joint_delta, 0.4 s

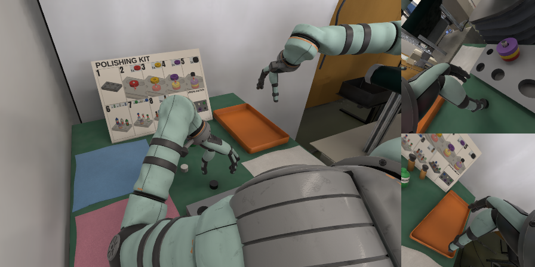R joints 96 45 -77 96 -147 90 -130, 576 -61 210, 0 0 -100, 100 0 0, 81, tips 13 -10 103, 18 89 104, 3 90 105. L joints 33 35 -12 110 126 -127 -8, 403 167 93, -1 0 -100, 20 98 -1, 60, tips 13 -3 105, 18 -76 106, 3 -76 105. Torso joints 240. Base. Camera -11 349 532, 78 -25 -58, -30 -95 0

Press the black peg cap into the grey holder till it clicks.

L488450515437430497434501t500500500i500500500m500499500 B500500500
